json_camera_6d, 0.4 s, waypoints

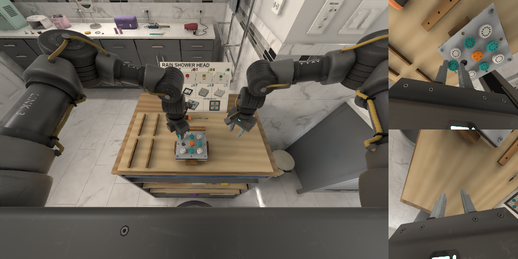R 199 10 624, 0 58 81, -70 -58 41, 35. L -71 27 629, 0 58 82, 63 63 -45, 25. Base. Head 0 54. Camera 647, 0 -58 -81
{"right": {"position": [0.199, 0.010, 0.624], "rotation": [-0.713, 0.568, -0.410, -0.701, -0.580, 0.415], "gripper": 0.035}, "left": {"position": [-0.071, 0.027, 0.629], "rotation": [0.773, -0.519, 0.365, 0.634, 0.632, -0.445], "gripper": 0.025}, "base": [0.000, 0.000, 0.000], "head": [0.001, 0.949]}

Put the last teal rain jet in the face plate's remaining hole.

{"right": {"position": [0.200, 0.011, 0.624], "rotation": [-0.712, 0.569, -0.410, -0.702, -0.583, 0.410], "gripper": 0.035}, "left": {"position": [-0.054, 0.060, 0.628], "rotation": [0.713, -0.569, 0.409, 0.701, 0.580, -0.415], "gripper": 0.019}, "base": [0.000, 0.000, -0.001], "head": [0.004, 0.945]}
